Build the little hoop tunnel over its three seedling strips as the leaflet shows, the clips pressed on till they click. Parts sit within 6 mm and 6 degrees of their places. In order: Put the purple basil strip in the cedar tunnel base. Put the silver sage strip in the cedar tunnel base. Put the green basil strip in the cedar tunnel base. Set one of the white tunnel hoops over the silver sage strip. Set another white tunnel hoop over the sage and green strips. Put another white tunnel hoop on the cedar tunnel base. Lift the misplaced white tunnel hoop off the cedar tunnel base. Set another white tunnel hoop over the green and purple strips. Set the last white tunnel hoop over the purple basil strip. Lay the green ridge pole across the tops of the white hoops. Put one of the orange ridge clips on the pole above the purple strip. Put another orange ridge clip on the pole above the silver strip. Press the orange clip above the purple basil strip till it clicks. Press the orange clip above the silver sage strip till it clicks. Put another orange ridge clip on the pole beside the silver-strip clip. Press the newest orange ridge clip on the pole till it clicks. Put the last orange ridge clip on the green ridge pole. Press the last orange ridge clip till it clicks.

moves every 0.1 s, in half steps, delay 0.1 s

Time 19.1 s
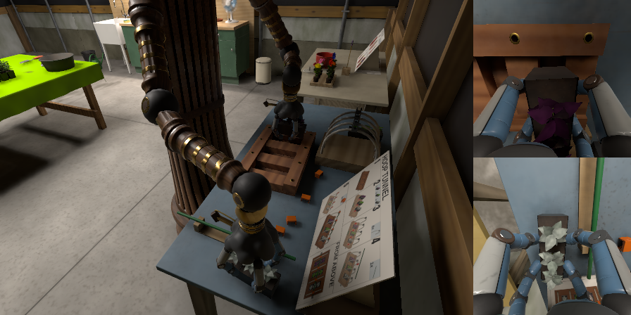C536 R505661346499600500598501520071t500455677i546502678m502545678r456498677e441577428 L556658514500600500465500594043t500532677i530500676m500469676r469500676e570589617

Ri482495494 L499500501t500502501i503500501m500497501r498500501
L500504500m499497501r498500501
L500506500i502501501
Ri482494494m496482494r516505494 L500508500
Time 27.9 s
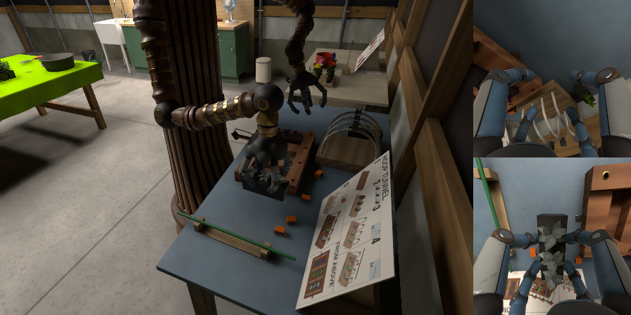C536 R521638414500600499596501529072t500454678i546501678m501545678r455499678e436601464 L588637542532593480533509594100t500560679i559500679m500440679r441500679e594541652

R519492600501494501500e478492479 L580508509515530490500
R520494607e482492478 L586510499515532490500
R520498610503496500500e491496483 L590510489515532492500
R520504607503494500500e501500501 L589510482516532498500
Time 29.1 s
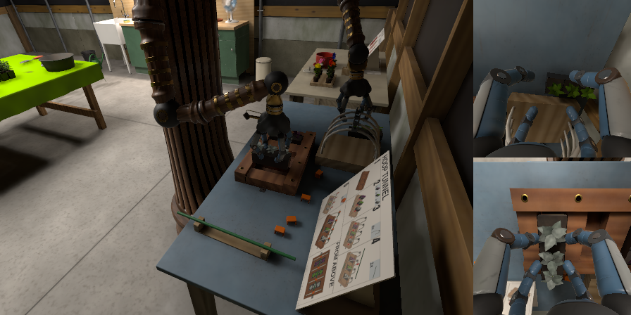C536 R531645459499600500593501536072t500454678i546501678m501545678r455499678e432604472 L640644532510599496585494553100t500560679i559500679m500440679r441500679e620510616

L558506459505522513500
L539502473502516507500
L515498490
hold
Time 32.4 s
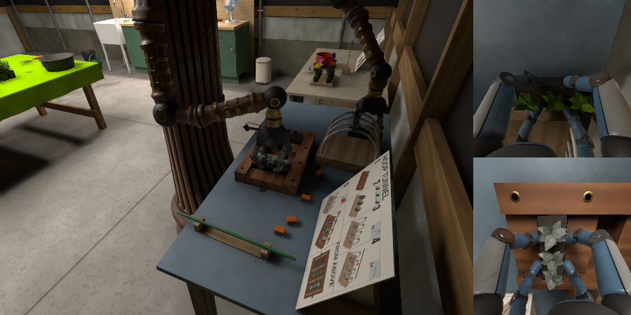C536 R531658459499600500593501536072t500454678i546501678m501545678r455499678e430606476 L652661523501600500593499537072t500545678i543501678m498454678r454498678e621524598

hold
Rt501509498i486496496m496487496r513504496
Rt500503499i495497499m497495499r504503499
Rt500499500i501500500m500501500r499500500 Li483494494m505519493r520507493
Rr499501500
Rt500498500i502499500m499502500r498501500
Rt500498500i502499500m499502500r498501500
Rt500496500i504499500m499504500r496501500 Li483493494m506519494r520508493
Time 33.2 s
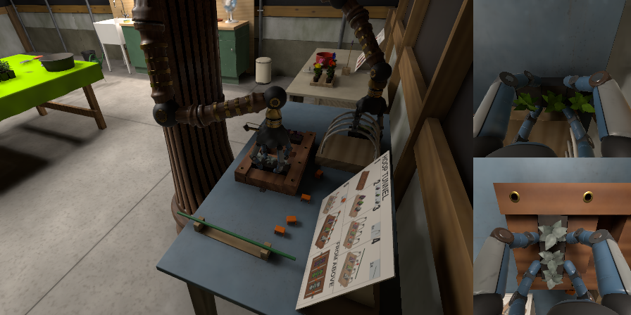C536 R531658459499600500593501536077t500451678i549502678m502548678r453498678e430606476 L652661523501600500593499537071t500545678i543501678m498454678r454498678e621524598

Rm499504500r496501500
hold
Rt500499500i501499500m499502500r497501500
R496498502501498499500t500497500i503499500m499503500r496501500 L497496500i483492494m507519493r520509493
R496486502t500493500i506499500m499507500r493501500 L497482500
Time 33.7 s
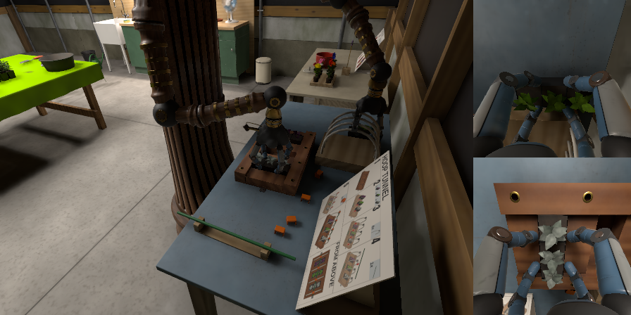C536 R531658459499600500593501536084t500448678i552501678m501552678r449499678e430606476 L652661523501600500593499537072t500545678i543501678m498454678r454499678e621524598

R497470500499498499500i506500500 L497462500
R496456499496492493500 L494434500e507458513
R494446497493484487500 L493414502e509440517
R494440495488478483500 L487398502i483491494r520510493e508432521
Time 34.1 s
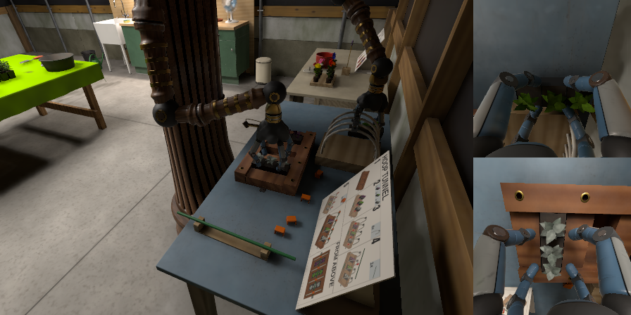C536 R531652459502600499592499539097t500442678i558500679m500558678r442500678e429605476 L652654523501600500593499537072t500545678i544501678m498454678r454499678e621519601

R494438492485474481500 L479392502e505430524
R497440486487472482500 L469394507e502430527
R499444480487472485500 L458402510e499432527
R506448470485472486500 L441416513e495438528
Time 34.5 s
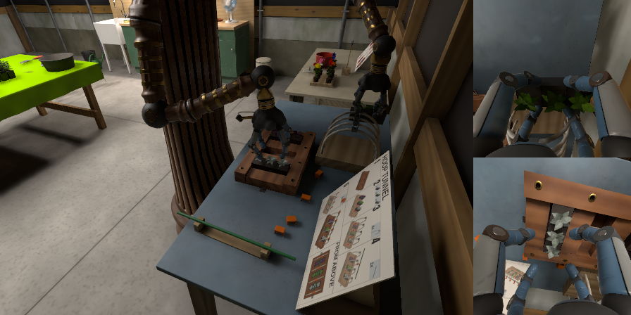C536 R531639457516598490582492556098t500441678i558500679m500559678r442500678e421603469 L648632524501600500593499537072t500545678i544501678m498454678r454499678e623502607

R509452459486470489500 L424432516t499487496i483491494m509519493r520511493e492446531
R511462447484468493500 L407458523e492464526
R514472439483470495500 L400482524e494480521
R516482433481470493500 L396502526e495498517
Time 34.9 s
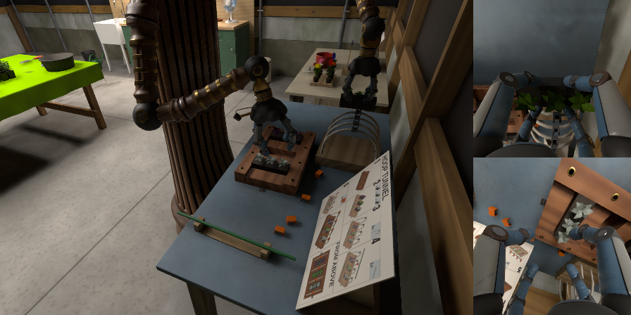C536 R534629448526595484567494574098t500441678i558500679m500559678r442500678e418598457 L633618528502600500593499537072t500545678i544501678m498454678r454499678e621489615

R516484433481472491500 L395510522e498508511
R514486439483476492500 L393516517e501512501
R508488450487482493500 L394516510501502501500
R503494473 L394516499
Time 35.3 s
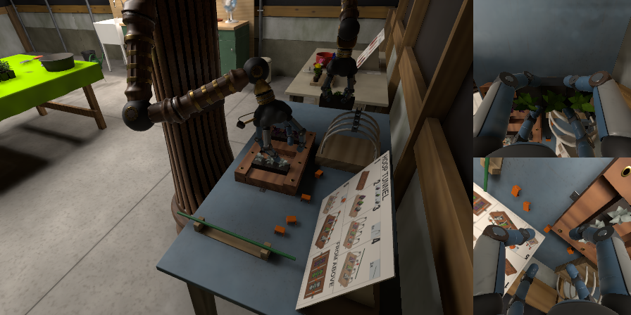C536 R538625434534591478550503587098t500441678i558500679m500559678r442500678e414591446 L610620533501600500593499537072t500545678i544501678m498454678r454499678e620489618

R498498490497498497500 L394518488
L397518475t499486495i483490494m510519493r520512493
L401516465
L405516452500502503500
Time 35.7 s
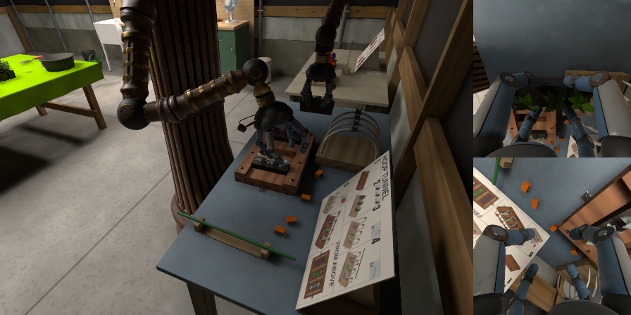C536 R539624430536590476546505589098t500441678i558500679m500559678r442500678e413589443 L588624531501600500593499537072t500545678i544501678m498454678r454499678e622498612

L410516440e507556408
L420516430e503556398
L426514424e497552395
L431514421
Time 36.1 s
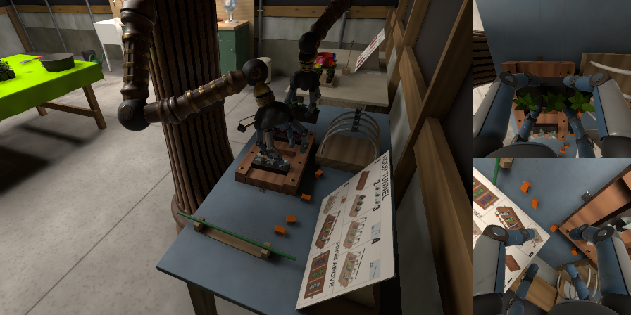C536 R539624430536590476546505588098t500441678i558500679m500559678r442500678e413590443 L569628519500600501593500536072t500545678i544501678m499454678r454499678e623511593

L431516421t499486495i483489493
L434518421
L435522423499500499500
L440532424
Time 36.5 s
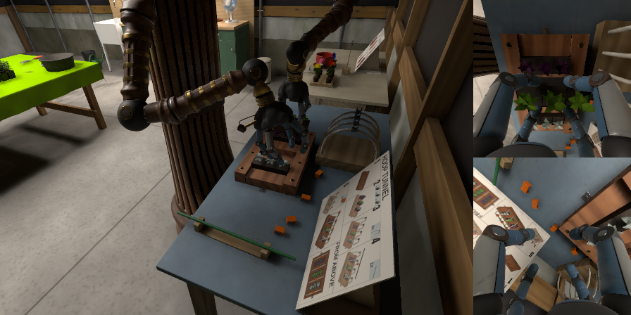C536 R539624430536590476546505588098t500441678i558500679m500559678r442500678e413590443 L555633501500600501593500536072t500545678i544501678m499454678r454499678e620522571

L447542434t499486495i483489494m511519493e464546416
L463546457
L481540479
L494524495
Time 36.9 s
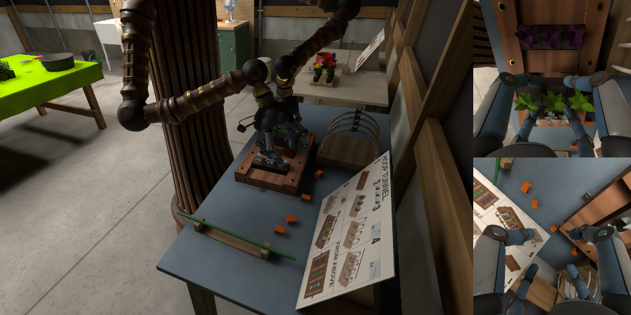C536 R539624430536590476546505588098t500441678i558500679m500559678r442500678e413590443 L543642487500600501593499536072t500545678i544501678m499454678r454499678e612532554

hold
hold
hold
hold
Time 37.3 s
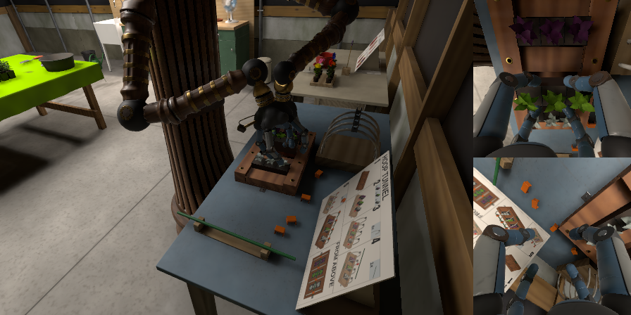C536 R539624430537590476546505588098t500441678i558500679m500559678r442500678e413590443 L543645486500600500593500536072t500545678i544501678m499454678r454499678e611535553

hold
R500498503
R502498504
hold
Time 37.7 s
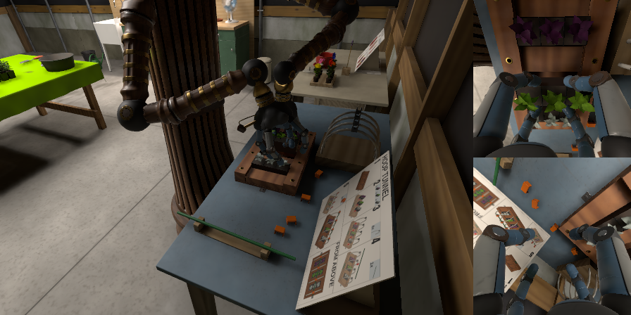C536 R539624430537590476546505588098t500441678i558500679m500559678r442500678e413590443 L543645486500600500593500536072t500545678i544501678m499454678r454499678e611535553

hold
hold
Rt500497501i505500501m500503501r495500502
Rt500485504i523500503m500515504r477500503
Rt500471504i548500501m500533504r445500498
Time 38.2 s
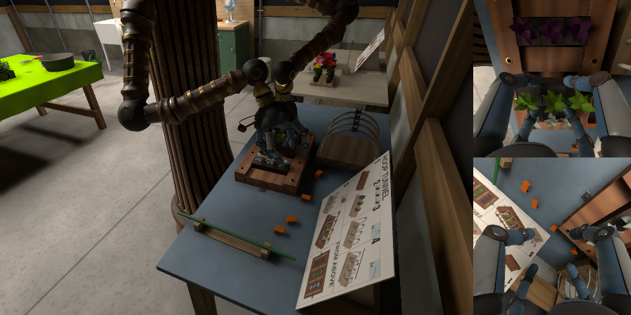C536 R539624430537590476546505588101t500440679i561500679m500560679r439500679e413590443 L543645486500600500593500536072t500545678i544501678m499454678r454499678e611535553

Rt500457500i575500482m500542500r429500485
Rt500467498i557500481m500535497r438500477 Lt499486495m512519492r520512492
Rt500481497i538500479m500521496r470500485 Lt499486495
Rt500491498i516500489r486500490 Lt499486495
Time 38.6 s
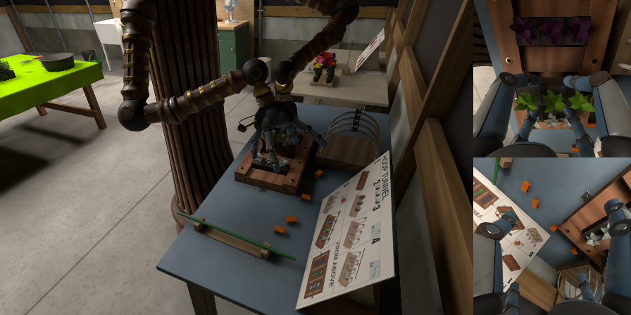C536 R539624430537590476546505588193t500394680i636500665m500606680r362500664e413590443 L543645486500600500593500536072t500545678i544501678m499454678r454499678e611535553

Rt500494498i510500493r492500494 Lt499486495m512519493
Lt499486495
Rt500500499 Lt499486495
Rt500510500m500495500 L496500504499502499500t499486495
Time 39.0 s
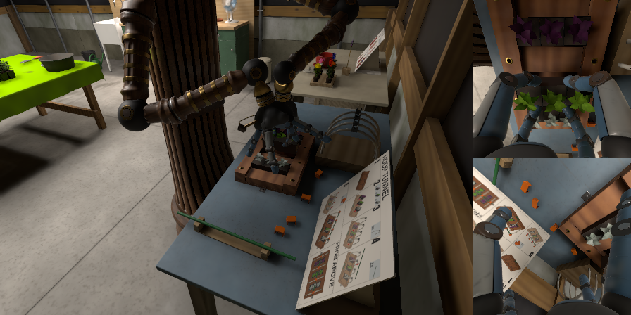C536 R539624430537590476546505588196t500389679i646500657m500609679r355500658e413590443 L543645486500600500593500536072t500545678i544501678m499454678r454499678e611535553

Rt500514501m500489500 L493506507t499486495
Rt500512500m500489500 L493516507497502500500t499486495
Rt500508500m500489500 L496528504t499486495
Rt500505500m500489500 L499536504t499486495
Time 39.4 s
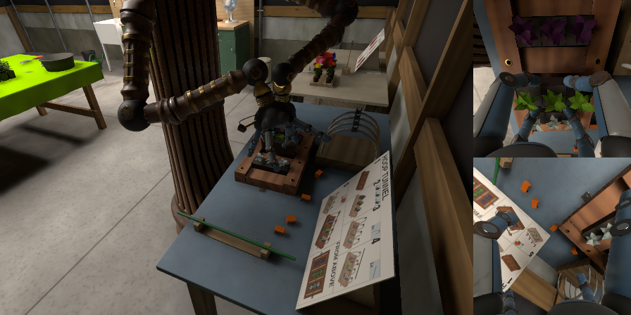C536 R539624430537590476546505588175t500403679i645500658m500598679r354500658e413590443 L542648487501600499594500535072t500545678i544501678m499454678r454499678e611536553

Rt500504500m500489500 L497540503t499486495
Rt500505500m500489500 L499536501t499486495
Rt500507500m500489500 L499526501t499486495
Rt500508500m500489500 L500514503t499486495
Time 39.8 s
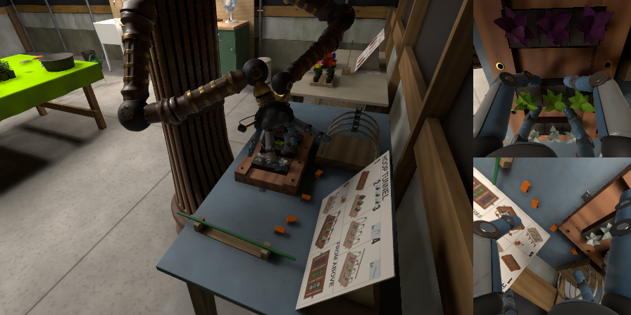C536 R539624430537590476546505588156t500410679i645500658m500585679r354500658e413590443 L542656487500600499594500535072t500545678i544501678m499454678r454499678e609541554

Rt500508500m500489500 Lt499486495
Rt500508500m500489500 Lt499486495
Rt500508500m500489500 Lt499486495
Rt500508500m500488500 Lt499486495
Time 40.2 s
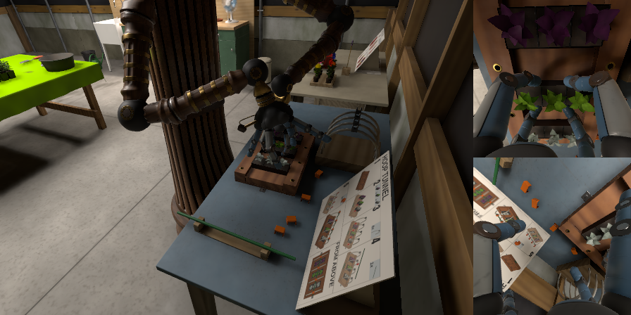C536 R539624430537590476546505588132t500420679i645500658m500571679r354500658e413590443 L542658487500600499594500535072t500545678i544501678m499454678r454499678e608542554

Rt500508500m500488500 Lt499486495
Rt500508500m500488500 Lt499486495
Rt500510500m500487500 Lt499486495
Rt500512500m500487500 Lt499486495
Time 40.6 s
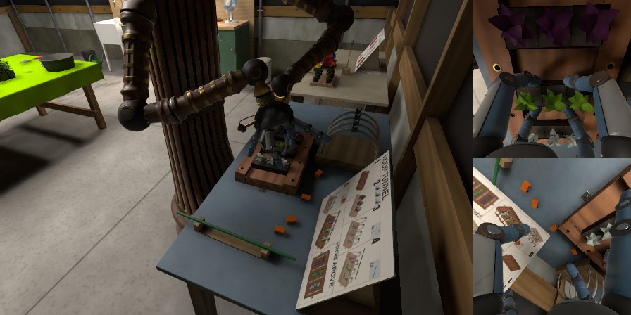C536 R539624430537590476546505588108t500430679i645500658m500557679r354500658e413590443 L542658487500600499594500535072t500545678i544501678m499454678r454499678e608542554

Rt500512500m500487500 Lt499486495
Rt500512500m500487500 Lt499486495
Rt500513499m500487499 Lt499486495
Rt500513499m500486499 Lt499486495
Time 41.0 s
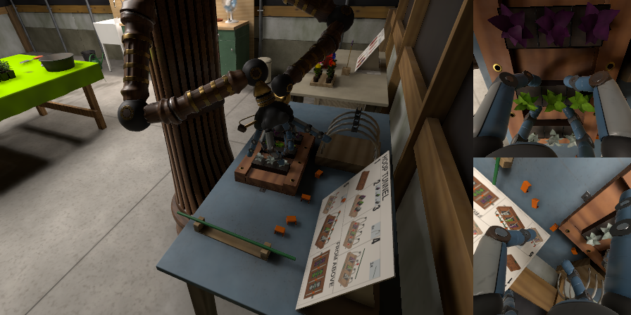C536 R539624430537590476546505588077t500445679i645500658m500542680r354500658e413590443 L542658487500600499594500535072t500545678i544501678m499454678r454499678e608542554

Rt500513500m500487500 Lt499486495
Rt500511500m500488500 Lt499486495
Rt500511500m500493500 Lt499486495
Rt500512500m500494499 Lt499486495
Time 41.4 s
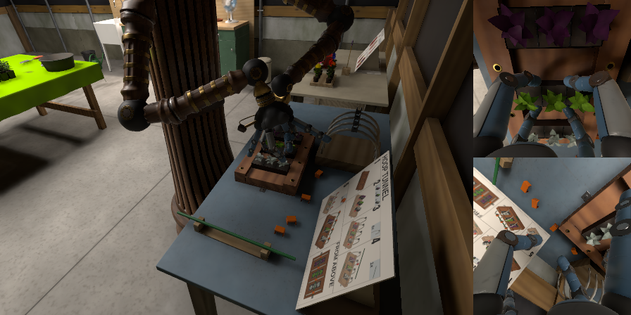C536 R539624430537590476546505588047t500461679i645500658m500527679r354500658e413590443 L542658487500600499594500535072t500545678i544501678m499454678r454499678e608542554

Rt500512500m500496500 Lt499486495
Rt500512500m500497500 Lt499486495
Rt500502499m500494498r501500501 Lt499486495
Rt500501500m500499500r500500499 L499498501t499488496i484491495m509517494r517509494
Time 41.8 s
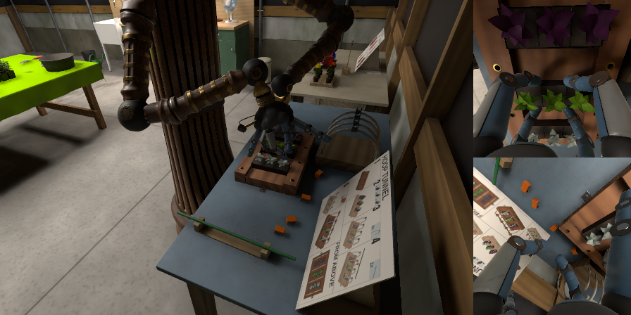C536 R539624430537590476546505588027t500476679i645500658m500522679r354500658e413590443 L542658487500600499594500535072t500545678i544501678m499454678r454499678e608542554

Rt500501499m500498499r501500500 Lt500495498i494496498m504507498r507504498
Rt500508498i498500501m500493497r503500502 Lt500501500i501500500m500499500r499500500
Rt500503500i501500499m500502500r499500499 L499498501t500501500
Rt500501500i501500499m500498499r499500500 Lt500502500i502499500m500498500r498501500
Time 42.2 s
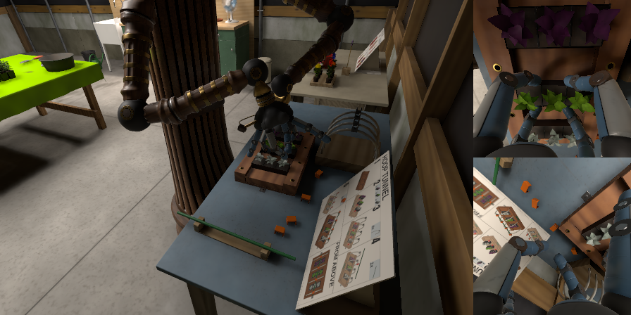C536 R539624430537590476546505588019t500479677i643500660m500517677r356500659e413590443 L542658487500600499594500535074t500547679i545502679m498453678r453498678e608542554

Rt500498501m500505502r498500499 Lt500502500i502499500m501498500r498501500
Rt500499501i504500496 Lt500504500i505499500m501496500r496502500
Lt500506500i508498500m502494500r494502500
hold
